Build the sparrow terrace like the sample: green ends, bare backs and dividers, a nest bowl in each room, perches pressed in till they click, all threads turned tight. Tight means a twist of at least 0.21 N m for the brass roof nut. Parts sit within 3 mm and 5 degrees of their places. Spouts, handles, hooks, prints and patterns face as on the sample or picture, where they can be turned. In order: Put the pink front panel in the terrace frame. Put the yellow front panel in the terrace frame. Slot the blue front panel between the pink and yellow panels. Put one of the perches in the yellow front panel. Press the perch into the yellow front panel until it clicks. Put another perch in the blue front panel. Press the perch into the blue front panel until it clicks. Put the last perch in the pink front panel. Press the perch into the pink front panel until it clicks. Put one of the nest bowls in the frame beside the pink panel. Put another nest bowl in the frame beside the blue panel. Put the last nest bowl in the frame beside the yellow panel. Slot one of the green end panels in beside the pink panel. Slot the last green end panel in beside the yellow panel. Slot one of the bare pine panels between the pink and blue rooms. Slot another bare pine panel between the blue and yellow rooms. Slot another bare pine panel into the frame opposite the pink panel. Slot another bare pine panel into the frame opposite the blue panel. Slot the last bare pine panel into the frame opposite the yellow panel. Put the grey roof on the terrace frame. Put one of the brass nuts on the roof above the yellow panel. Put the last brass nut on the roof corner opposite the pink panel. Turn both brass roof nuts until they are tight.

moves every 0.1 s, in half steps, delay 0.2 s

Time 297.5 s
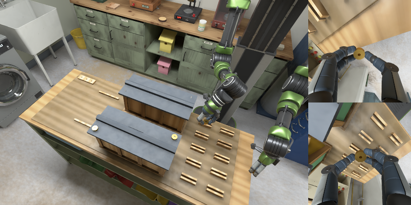C551 R570675367501600497594500533019t500482645i512518646m488518646e604649454 L635711316484594470580530552018t500519644i512483646m488484645e679637394

R381460555 L452480547497454507500
R381464557502504498500 L451476549497454507500
R379470557504504499500t500509497i500491497m500493498 L449474549497454507500
R379476559504504499500 L447470552500454508500
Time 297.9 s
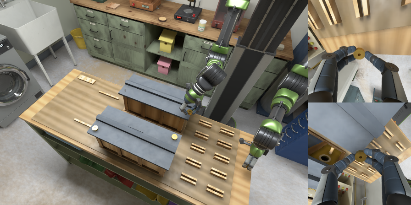C551 R549668376503600497595498532019t500482645i512518646m488518646e597649455 L626708324491593464561534571018t500519644i512483646m488484645e676637397

R380480561506504499500 L448468554500452508500
R380484563504504499500 L448466554500452508500
R380486563504506499500 L448464558500454508500
R380490563504506501500 L448460558502454510500
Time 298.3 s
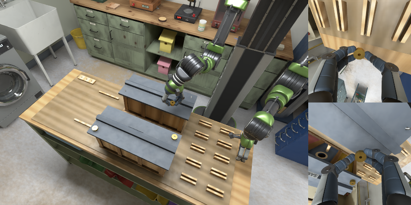C551 R527664386504600500595496530019t500482645i512518646m488518646e589647454 L617703333497592461537537585018t500519644i512483646m488484645e673638400

R380492563504506501500 L451460561502454510500
R380496563502506502500 L451458561504454507500
R380498563500506502500 L452456565504454507500
R380502561499506504500 L452454565506454507500
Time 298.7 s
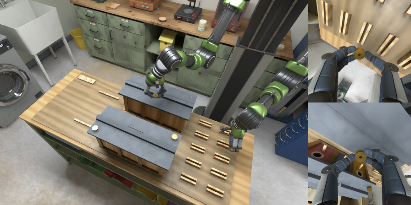C551 R505663397505600502596495526019t500482645i512518646m488518646e579644454 L607696343504592462510538592018t500519644i512483646m488484645e670638404

R382506561499508504500 L455454568506454509500
R387508556497508507500 L455454570506454509500
R396508550497508507500 L458456572507454507500
R422508536497506507500 L458456574507454507500
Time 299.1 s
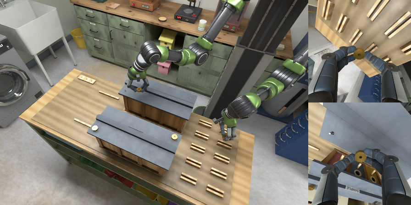C551 R483664408504600502597496522019t500482645i512518646m488518646e567639455 L598688354510594467482535592018t500519644i512483646m488484645e667637407

R448510525497506505500 L460456574509454506500
R474516513 L462456575510454508500
R489520506 L462456575510454508500
R498516502 L464458575509454506500
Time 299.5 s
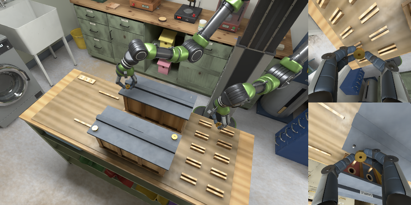C551 R469666414501600500598499518019t500482645i512518646m488518646e560635456 L590681367515596475456529585018t500519644i512483646m488484645e664637410

R502508502500500502500 L464460575509454506500
L464462575509454506500t500490497m500507498
L464464573510454508500
L463466571510454508500
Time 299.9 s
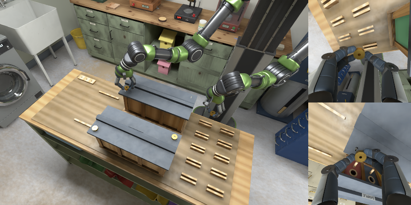C551 R468669414501600500598499518019t500482645i512518646m488518646e559635457 L583674380517597485432523570018t500519644i512483646m488484645e662637414

L465468568508454509500
L465472566508454509500
L467476560506458511500
L478484541504470507500
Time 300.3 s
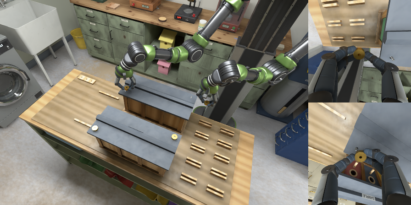C551 R468669414500600500598500518019t500482645i512518646m488518646e559635457 L576668393516599494415516549018t500519645i512483646m488484646e660637418

Lt500491497i500508497m500506498
Rt500508498 L499496506500496502500
L502498502
hold
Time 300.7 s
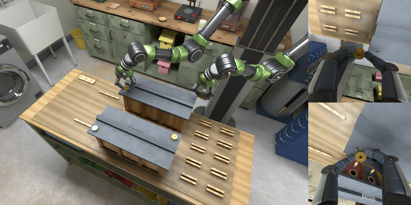C551 R468669414500600500598500518019t500482645i512518646m488518646e559635457 L572666400513599499407512535018t500519645i512483646m488484646e659637421

Ri500492497m500494498
Rt500507498i500493498m500495499 L504498501
Rt500506498i500494498m500496499 L506498501
R504496501 L508498498
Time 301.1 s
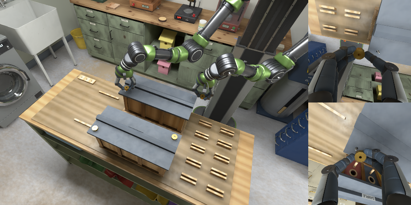C551 R468669414500600500598500518019t500482645i512518646m488517646e559635457 L572666400512599499407512535018t500519645i512483646m488484646e659637421

Ri500495499m500496499 L508500498
Rt500505499m500497499
hold
Rt500504499
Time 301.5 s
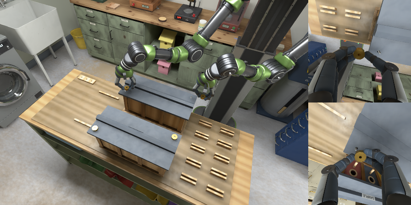C551 R468669414500600500598500518020t500481645i512518646m488518646e559635457 L573666399512599499407512535018t500519645i512483646m488484646e660637421

Rt500504499i500496499m500498499
Rt500502499i500497499m500499499 L501496504500496500500
Ri500498499 L489492518501484504500
Rt500501499m500499500 L476488533500470510500
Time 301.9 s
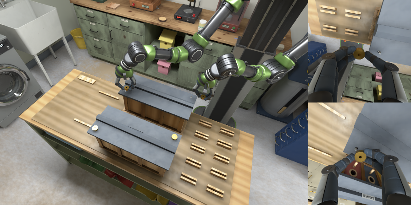C551 R468669414500600500598500518020t500481646i512518647m488518646e560635457 L573666399512599499407512535018t500519645i512483646m488484646e660638421

Rt500504499i500496499m500498500 L468486543499460515500
R504496501t500507498i500494498m500496499 L466488544499458516500
Rt500510497i500491497m500493498 L469492537499462515500
L475500528498472513500
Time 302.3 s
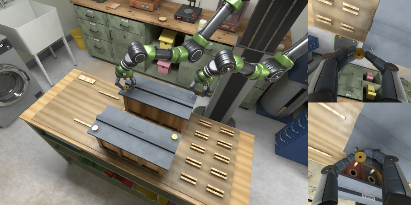C551 R468669414500600500598500518021t500481645i512518646m488518646e560635457 L568665404507600501402506517018t500519645i512483646m488484646e660638423

Rt500508497m500494498 L487512515498482509500
Rt500506498i500494498m500495498 L496520509
Rm500496499 L501518504
Rt500505499i500495499 L502508502500498500500
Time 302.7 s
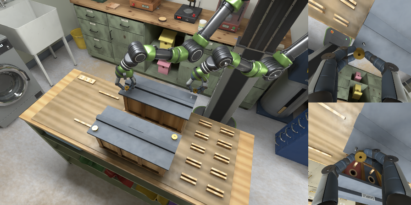C551 R468669414500600500598500518019t500482645i512518646m488518646e560635457 L563665409500600500400500501018t500519645i512483646m488484646e660639427

Ri500494498
hold
Rt500504499i500495499m500497499 L502498502
Ri500496499m500498499
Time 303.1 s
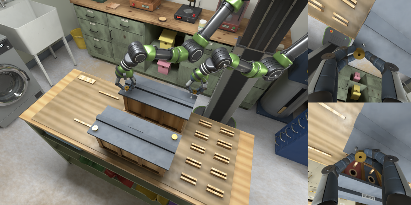C551 R468669414500600500598500518020t500481646i512518646m488518646e560635457 L563667409500600500400500500018t500519645i512483646m488484646e661640427

Rt500503499i500497499m500499500
Rt500502499
Ri500498499m500499500
R502498502 L502500500
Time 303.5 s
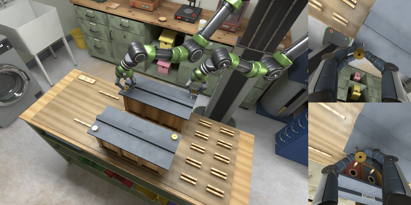C551 R468669414500600500598500518020t500481646i512518647m488518646e560635457 L563667409500600500400500500018t500519645i512483646m488484646e661640427

R495500505t500503499i500496499m500498499 L497504496
R487504509502500502500t500505499i500495499m500496499 L490508490498500498500
R484504509t500506498i500494498 L485510487
R487506509502500502500m500496499 L487512486
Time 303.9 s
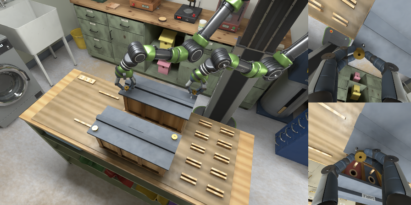C551 R468669414500600500598500518021t500481646i512518646m488518646e559635457 L562668409500600500400500500018t500519645i512483646m488484646e661639427

R493506506 L492510491
R499508504t500504499i500496499m500497499 L497510496
R502508502 L502510500
R504510501 L504512501
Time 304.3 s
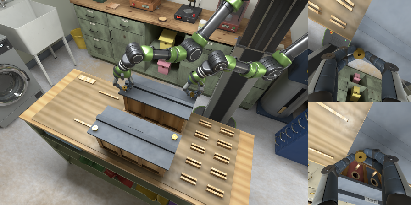C551 R465671415500600501598500518020t500481645i512518646m488518646e558634457 L560670406501600499400501500018t500519645i512483646m488484646e659638426

R504514501 L504514501
R504514501t500504499 L502516502
Ri500496499m500498499
R504502501t500503499i500497499
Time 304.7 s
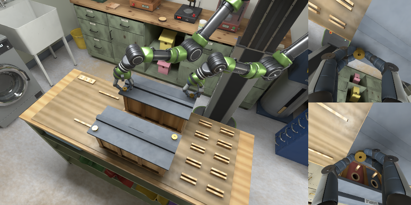C551 R465673415500600501598500518020t500481646i512518646m488518646e558634457 L560673406501600499400501500018t500519645i512483646m488484646e659638426

hold
Ri500496499
Rt500505498i500495498m500497499
R502502502500508500500t500507498i500494498m500496499 L504502501500508498500
R502502502500546500500m500495499 L504502501500546498500
R504500501500590500500t500509497i500492498m500494498 L504502501500590498500
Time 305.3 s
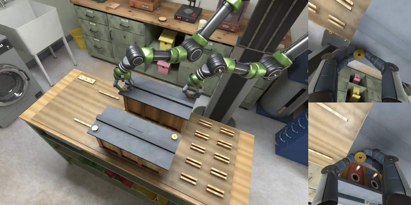C551 R465674416500600501598500518020t500481645i512518646m488518646e558634457 L560674406501600499400501500018t500519645i512483646m488484646e659638426

R504500501500622502500m500493498 L504502501502622498500
R505500503500634502500i500493498m500494498 L504502501504634499500
R505500503501636504500i500494498 L504500501504638499500t500490497i500509497
R505500503501638504500m500496499 L504500501504638499500
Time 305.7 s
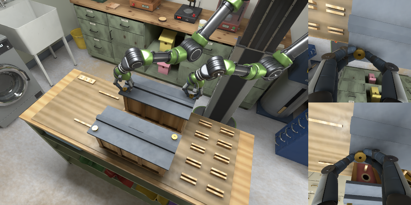C551 R465674416501600501597500476018t500482645i512517646m488517646e556632453 L560674406502600498409502541018t500519645i512484646m488484645e657636423

R505500503502638502500t500508498i500495499 L505500503504638499500
R505500503502630502500t500506498i500496499m500497499 L505500503504630497500t500492498i500507498m500505499
R505498503502592500500t500502500i500499500m500499500 L505500503504592499500t500497499i500502499m500502499
Rt500499500i500501500m500501500 Lt500501500i500499500m500499500
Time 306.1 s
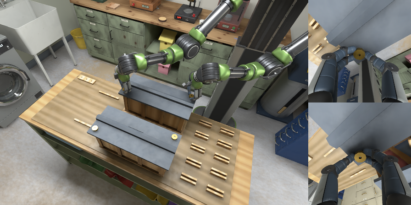C551 R465674416499600500548500412018t500482645i512517646m488517646e548620446 L560674406501600498468502595018t500519645i512484646m488484645e647627418

Rt500498500i500502500m500502500 Lt500503500i500498500m500498500
R507500503498494500500t500497500i500503500m500503500 L504502501500494502500t500503500i500498500m500497500
R506498501498454500500m500503500 L502500502500454502500m500498500
R504498501498410498500m500502500 L502498502500410502500
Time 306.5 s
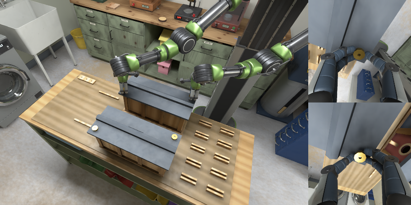C551 R465674416500600501510501401022t500480646i512519646m488518646e542611443 L560674406501600500508500600021t500520645i512482646m488483646e641620416

R504498501500378500500 L502498502500378502500i500498500m500498500
R504498501500366500500 L504498501500366502500m500498500
R504498501500364502500 L502498502500364502500i500498500m500498500
R500498502500364502500 L502498502500364502500t500501501m500498501
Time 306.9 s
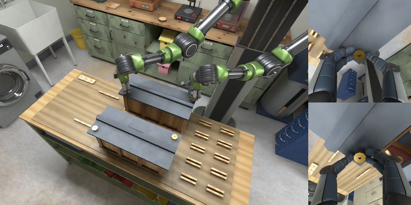C551 R465674416501600500550499414026t500478645i512521646m488521646e548621446 L560674406501600499465501594025t500522645i512480646m488481646e648628418

R500498502498364502500t500500499 L500498502500364502500
R500498502498372502500i500497501m500497501 L500498502500372502500t500502501i500503501m500503501
R500498500498410502500t500500501i500496501 L500496502501412504500t500501500m500505500
R500496502498462502500t500499500i500499500m500500501 L502498502498462502500i500504500
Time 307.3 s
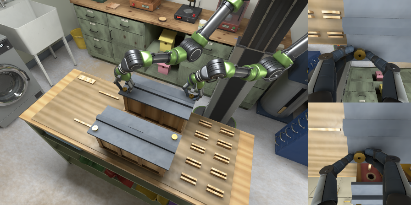C551 R466674416501600500598499479026t500477645i512521646m488521646e557632454 L560674406501600500407501538028t500523645i512478646m488478646e657636423

R504498501500532500500t500505499i500498499m500498499 L504498501498532500500t500495499i500501499m500502499
R504498501500586500500t500511496i500494497m500494497 L504500501500586500500t500490497i500505498m500505498
R502498500500620500500t500517494i500489496m500489496 L502498502500622500500t500485495i500509497m500508497
R502498502500634502500i500489496m500489496 L502498502500634500500t500484494i500511496m500510496
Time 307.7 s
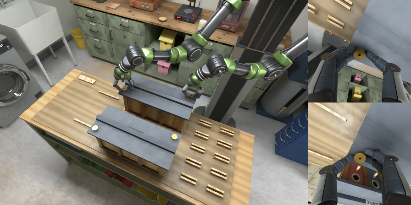C551 R465674416500600500599500511024t500478645i512519646m488519647e558634457 L560674406500600500400500507025t500524645i512481647m488482647e659638426

R505496503502638502500i500490497m500491497 L505498503500636500500
R505496503502638502500 L505498503502636500500m500510497
R505496503502636500500 L504496501504636499500i500510497
R505496503502628500500t500510497i500493498m500494498 L504496501504630499500t500490497i500507498m500507498
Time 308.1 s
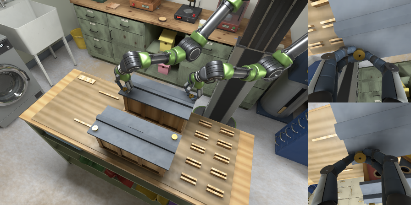C551 R465675416500600499580499439018t500481644i512516645m488516645e553628450 L560674406500600499432501574018t500518644i512483646m488484645e653633421

R505494503502590500500t500503499i500497499m500498499 L505496503502592500500t500497499i500503499m500503499
R507494503502540500500t500499500i500501500m500501500 L505496503502540500500t500501500i500499500m500499500
R505496503500470500500t500498500i500502500m500502500 L504498501500468500500t500502500i500498500m500498500
R504496501500414500500 L502498502500412500500t500502500
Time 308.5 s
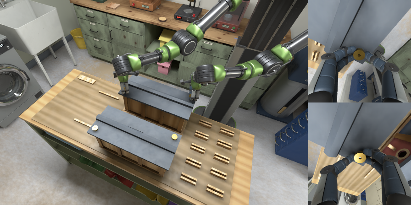C551 R465675416500600500517500401019t500481644i512517646m488516645e543613444 L560674406500600500501500600018t500519644i512483646m488484646e643622416

R504496501500378500500 L504498501500378500500
R504496501500366502500 L504496501500366502500i500499500
R502498502500364502500 L502498502500364502500
R502498502500364502500 L500498502500364502500
